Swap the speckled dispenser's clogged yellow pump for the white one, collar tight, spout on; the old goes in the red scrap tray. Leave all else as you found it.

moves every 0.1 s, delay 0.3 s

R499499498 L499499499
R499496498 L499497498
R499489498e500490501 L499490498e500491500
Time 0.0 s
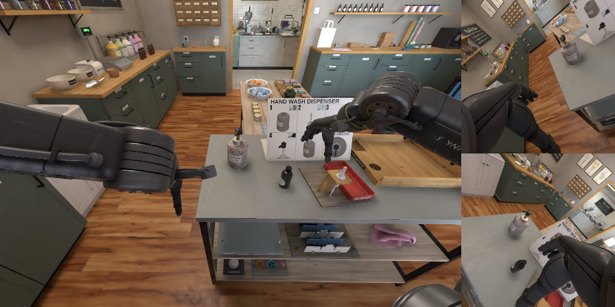C539 R558573347500600500471500596081t513490603i518589604m503590605r489590602l476588586e619552277 L469578313500600500529500404080t513510603i518411604m503410605r489410602l476412586e412502262 E483539

R499480499e500481501 L499480498e500482500
R499472499e500473501 L500472499e500475500
R500469498e499471501 L500468498e500472499
R500469498e500471501 L499470499e500473500
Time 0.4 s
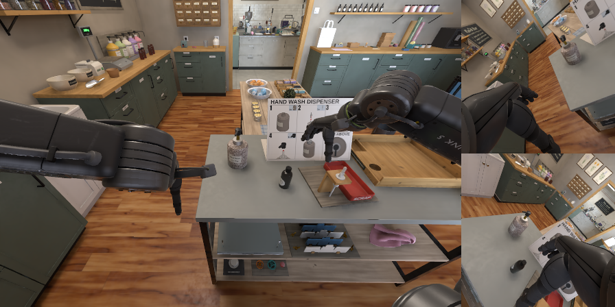C539 R557573347500600500471500596081t513490603i518589604m503590605r489590602l476588586e619552277 L469578313500600500529500404080t513510603i518411604m503410605r489410602l476412586e412503261 E483539

R500475499e500474500 L499476499e501474503
Re500482500 Le501482504
hold
hold
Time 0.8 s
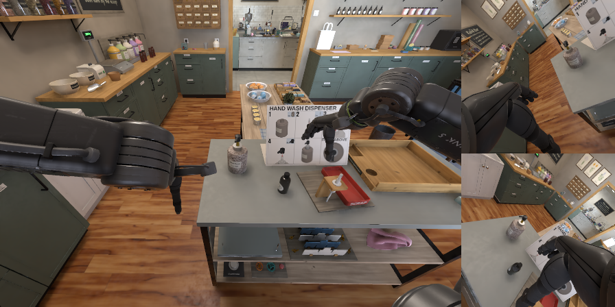C539 R558572347500600500471500596081t513490603i518589604m503590605r489590602l476588586e619551278 L469577313500600500529500404080t513510603i518411604m503410605r489410602l476412586e412502261 E483539

R499498498
hold
hold
hold
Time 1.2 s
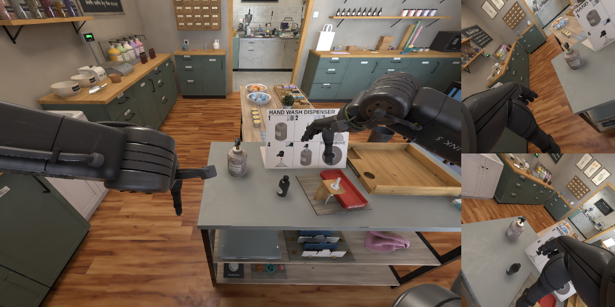C539 R558574347500600500471500596081t513490603i518589604m503590605r489590602l476588586e619552277 L469579313500600500529500404080t513510603i518411604m503410605r489410602l476412586e412502262 E483539

B503501498
B510503493
B520505485
B530507478
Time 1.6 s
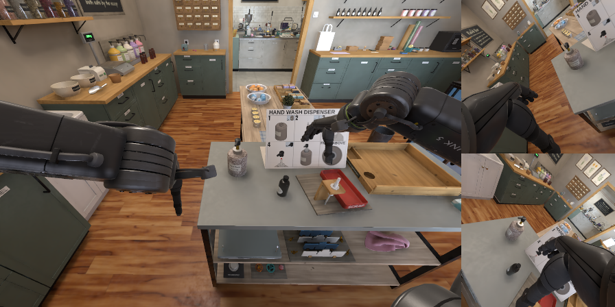C539 R558573347500600500471500596081t513490603i518589604m503590605r489590602l476588586e619552278 L469578313500600500529500404080t513510603i518411604m503410605r489410602l476412586e412502262 E483539

B539510472
B545512468
B550512464
B553512462
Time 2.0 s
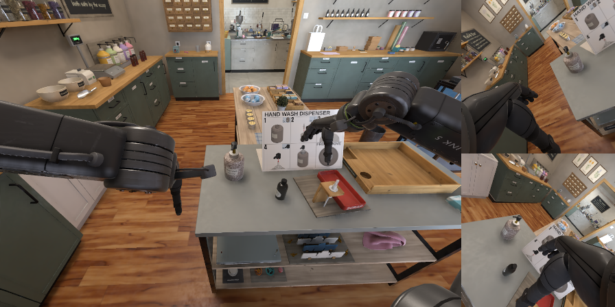C539 R557573347500600500471500596081t513490603i518589604m503590605r489590602l476588586e618552279 L469578314500600500529500404080t513510603i518411604m503410605r489410602l476412586e412503263 E483539

B554513461
B552513462
B549512465
B544510469
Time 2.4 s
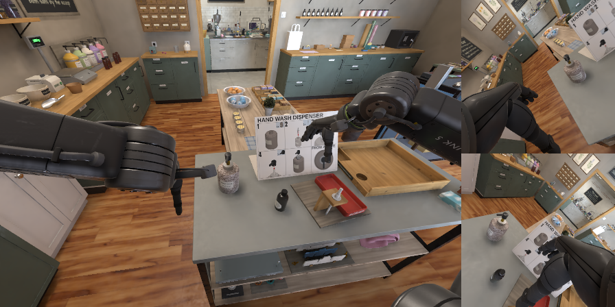C539 R558573347500600500471500596081t513490603i518589604m503590605r489590602l476588586e619552277 L469579313500600500529500404080t513510603i518411604m503410605r489410602l476412586e413502262 E483539

B537509473
B528507479
L501498496 B519505486
B509502494
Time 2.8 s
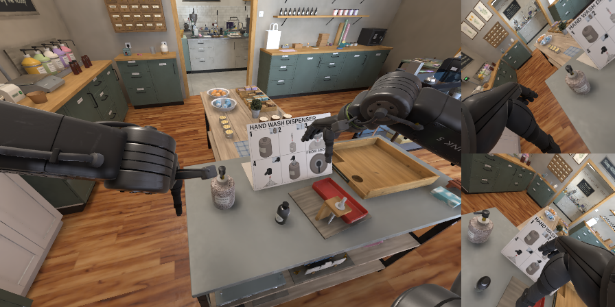C539 R558573347500600499471501596081t513490603i518589604m503590605r489590602l476588586e620552276 L469579313500600499529499404080t513510603i518411604m503410605r489410602l476412586e413502261 E483539

hold
hold
hold
hold
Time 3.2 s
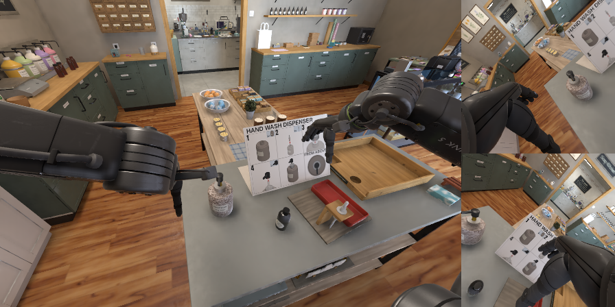C539 R558573346500600500471500596081t513490603i518589604m503590605r489590602l476588586e620552276 L469578312500600500529500404080t513510603i518411604m503410605r489410602l476412586e413502261 E483539

hold
hold
hold
hold
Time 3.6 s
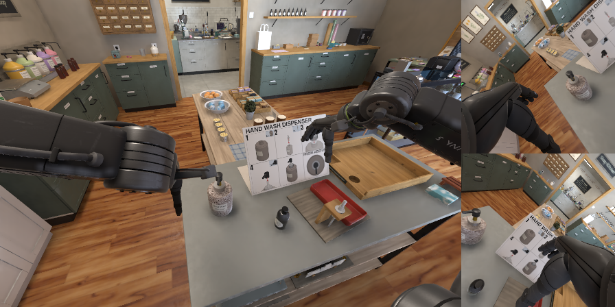C539 R558573347500600499471501596081t513490603i518589604m503590605r489590602l476588586e619552277 L469578313500600500529500404080t513510603i518411604m503410605r489410602l476412586e412502262 E483539

E497505
E487524
E474547
E467560
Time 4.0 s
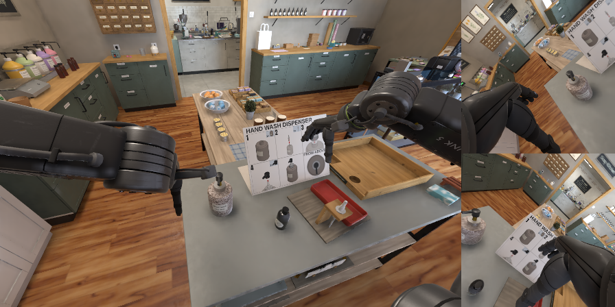C539 R557573347500600500471500596081t513490603i518589604m503590605r489590602l476588586e619552278 L469578313500600500529500404080t513510603i518411604m503410605r489410602l476412586e412502262 E483539

E473551
hold
hold
hold
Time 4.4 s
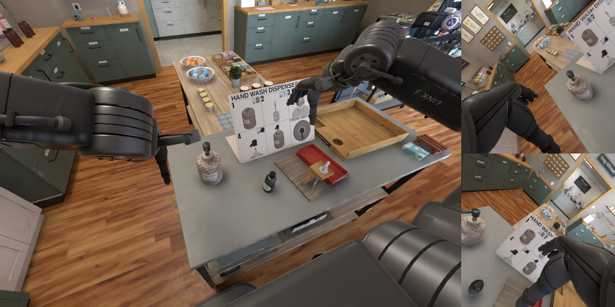C551 R543569356500600500460500592081t513490603i518589604m503590605r489590602l476588586e612547294 L459574312500600500540500408080t513510603i518411604m503410605r489410602l476412586e409498254 E476551

hold
hold
hold
hold
Lt500501500i500498500
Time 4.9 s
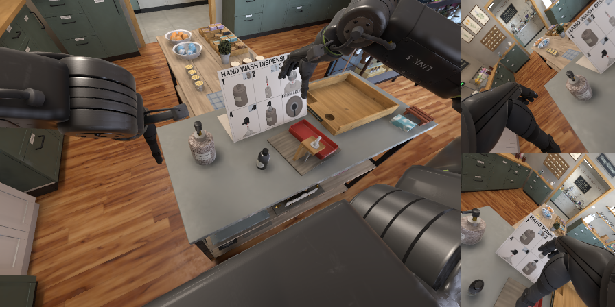C554 R540568357500600500458500591081t513490603i518589604m503590605r489590602l476588586e611547297 L457573311500600500542500409080t513510603i518411604m503410605r489410602l476412586e409497253 E475554

Lt500507497i500492496m500495498r500498499
Lt500514493i500488493m500490494r500492496l500496497
Lt499517489i500483489m500482488r500486492l499491493
Lt500515488i500484488m500487490r500485490l498485486
Lt499508492m500491493
Lt500504495i500493493m500494495r500494495l499491491
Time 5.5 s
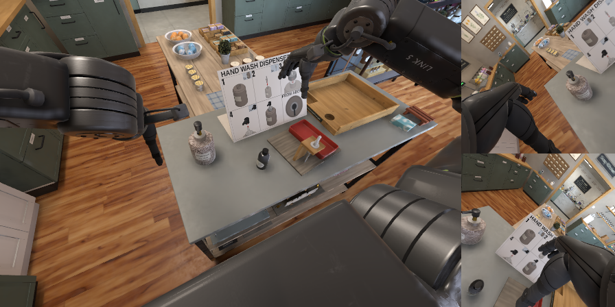C554 R540568357500600500458500591081t513490603i518589604m503590605r489590602l476588586e611547297 L457573311500600500542500409080t513522598i518402600m503401600r489403599l477410584e409497253 E475554

Li500497496r500495495
Lt501501499l499497497
Ll499497496
Ri501500500r500491501l500498501 Ll499497496
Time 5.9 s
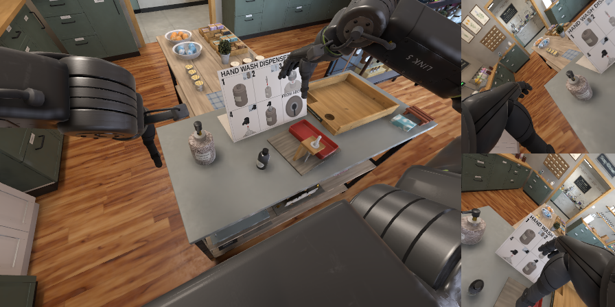C554 R540568357500600500458500591081t513490603i518589604m503590605r489590602l476588586e611547297 L457573311500600500542500409080t512531589i518390590m503390591r489392590l475398574e409497253 E475554

Rm501500500r500464495l502480506
Ri502500500m502500500r502446473l505455497
Rr502455456l506448474
Rl504466460 Ll499498497
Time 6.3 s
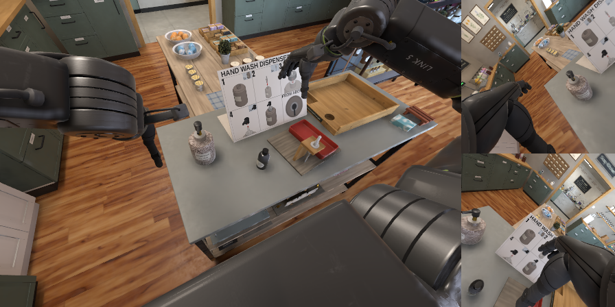C554 R540568357500600500458500591081t513490603i518589604m503590605r489578603l477583588e611547297 L457573311500600500542500409080t513531589i518390590m503389591r489389588l475397572e409497253 E475554

Rr501496480l502488467
Rl500499487
Rr500500496l500500496
R498499498r500501496l500500498
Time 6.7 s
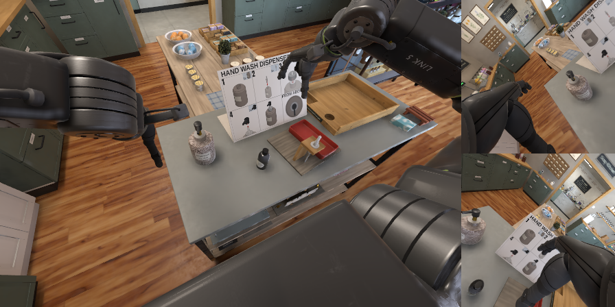C554 R540568357500600500458500591081t513489603i520589604m505590605r491533560l482532555e611547297 L457573311500600500542500409080t513531589i518390589m503389591r489389588l475397572e409497253 E475554

R494500498499499502500
R487500497496497506500
R478500495494495512500
R468499494491493518500
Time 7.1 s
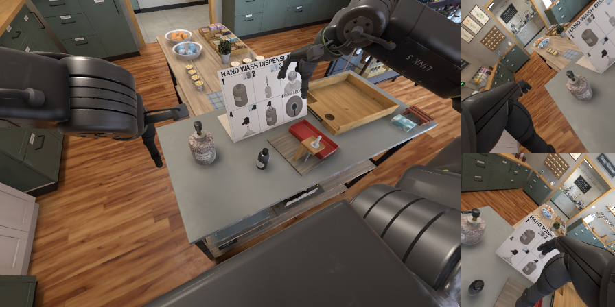C554 R540568357500600499457500591081t513489603i520589604m505590605r492534556l482532551e611546297 L457573311500600500542500409080t513531589i518390589m503389591r489389588l475397572e409497253 E475554

R458496493488493524500
R449492493485493530500
R440484490479497536500
R431474483470503540500
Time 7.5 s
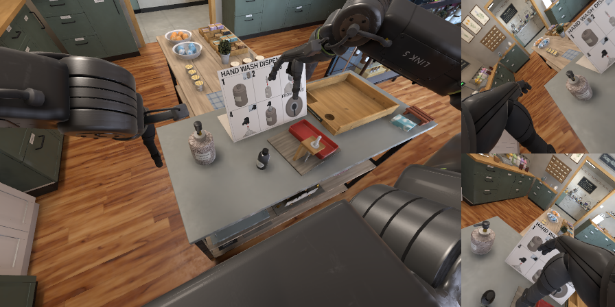C554 R530568356484598490451501587081t513489603i520589604m505590605r492534555l482532550e610544299 L457573311500600500542500409080t513531589i518390589m503389591r489389588l474396572e409497253 E475554

R425464478459509543500
R422455477448514544500
R421449483438518543500
R424447493429522542500
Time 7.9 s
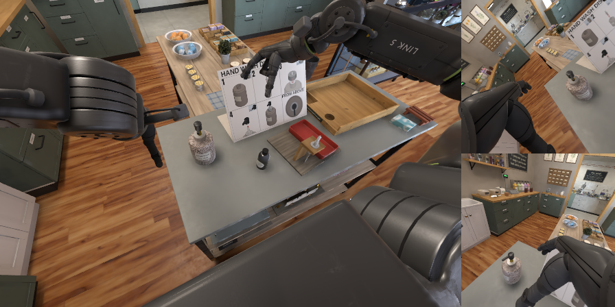C554 R505559349442571459451510587081t513489603i520589604m505590605r492534555l482532550e605539304 L457573311500600500542500409080t513531589i518390589m503389591r489389588l474396571e409497253 E475554

R427450505421525540500e464487531
R432460519414528536500e459490532
R437476532409531532500e455493532
R443494541403533527500
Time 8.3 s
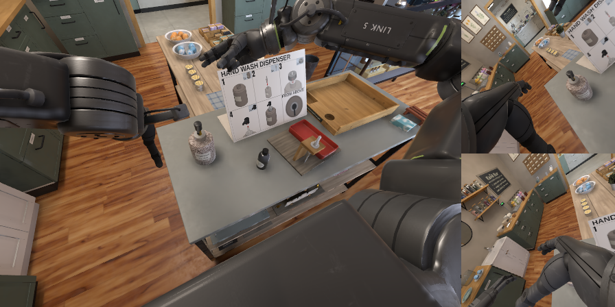C554 R483543346415508447457547577081t513489603i520589604m505590605r492534555l482532550e595534314 L457573311500600500542500409080t513531589i518390589m503389591r489389588l474396571e409497253 E475554

R453507545395534526500
R462519542389534525500
R470533532386533524500
R474547517386532522500e464513518
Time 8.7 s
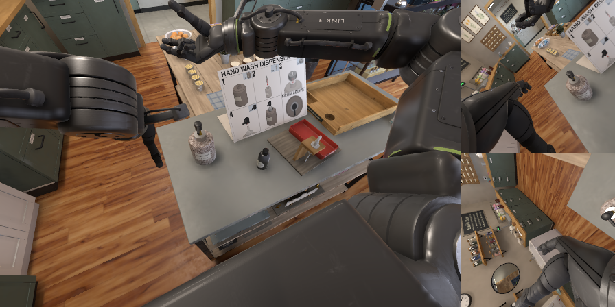C554 R464535360414449506451585517081t513489603i520589604m505590605r492534555l482532550e581532323 L458573311500600500542500409080t513531589i518390589m503389591r489389588l474396571e409497253 E475554

R476558499388532518500e466515516
R477564481392531513500e467516514
R491563480402534507500e473517511
R511560489413538500500e484516507
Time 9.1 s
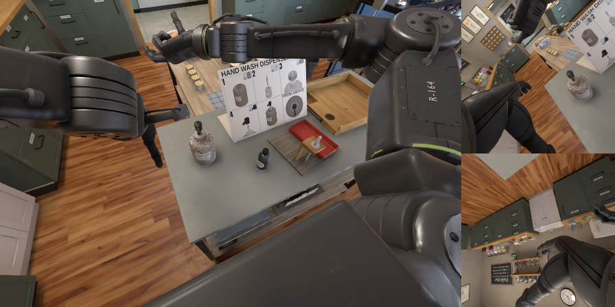C554 R456549371441492580425542449081t513489603i520589604m505590605r492534555l482532550e570535329 L458573311500600500542500409080t513531589i518390589m503389591r489389588l474395571e409497253 E475554

R528554496424539493500e493516504
R534546494433535490500e496517503
R533536489442530490500e498515502
R528526484451524490500e499511501
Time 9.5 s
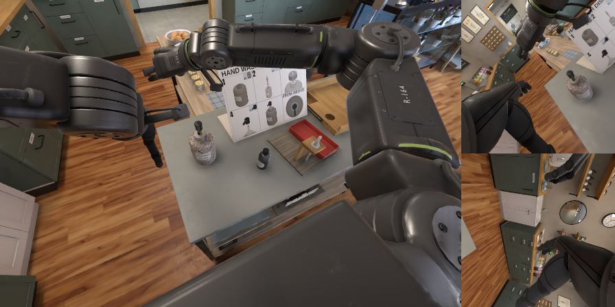C554 R458572368473572564405491470081t513489603i520589604m505590605r492534555l482532550e564541332 L458573311500600500542500409080t513531589i518390589m503389591r489389588l474395571e410497253 E475554

R522517482461518491500e498508501
R516510484471513493500e498507501
R510505488481508495500
R506502493489504497500
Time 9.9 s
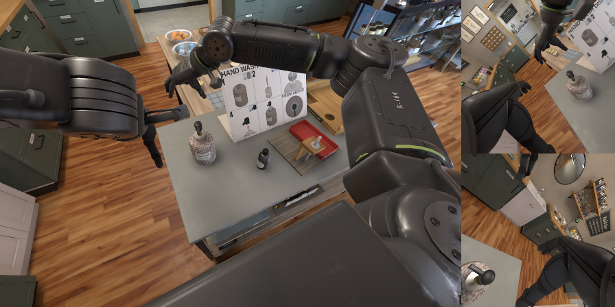C554 R468583362495598517400494505081t513489603i520589604m505590605r492534555l482532550e564545332 L458573311500600500542500409080t513531589i518390589m503389591r489389588l474395571e409497252 E475554

hold
hold
hold
R499499498
